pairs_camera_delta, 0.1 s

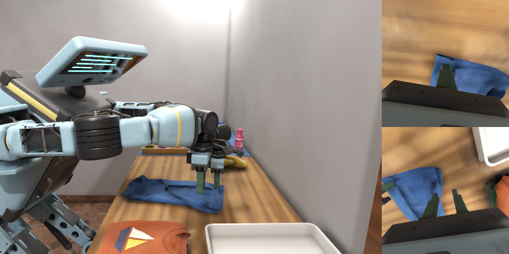R 31 187 804, -2 98 22, -17 21 -96, 34. L 100 228 993, -1 98 22, -12 22 -97, 0. Base. Camera 455, 2 -98 -22

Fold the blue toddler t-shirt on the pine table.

R: position x=+29 y=+10 z=-4 rotation rx=+0.1 ry=-1.8 rz=-0.9 | L: position x=+0 y=+1 z=+0 | base forward=+0 left=+0 turn_left=+0.0
